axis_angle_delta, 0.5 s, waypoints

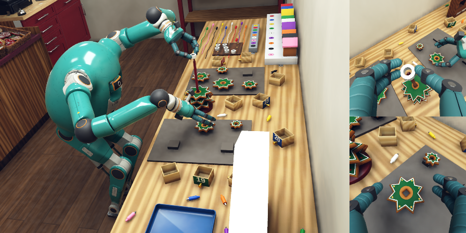R 659 -281 73, 56 48 -67, 71 -69 11, 89, tips 0 -54 145, 12 53 146, -12 52 146. L 598 -101 277, 71 -32 -63, -56 -80 -22, 22, tips 0 20 146, 12 -18 146, -12 -19 147. Base. Camera 920 -1399 866, -27 79 -56, 96 23 -14

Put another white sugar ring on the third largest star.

right position: 0.0 0.0 0.0; gripper: 8.0; thumb: 0.0 0.4 0.0; index: 0.0 -0.6 0.0; middle: 0.0 -0.6 0.0
left position: 0.2 0.1 -2.7; gripper: 2.0; thumb: 0.0 -0.1 0.0; index: 0.0 0.1 0.0; middle: 0.0 0.3 -0.1
base: 0.0 0.0 0.0
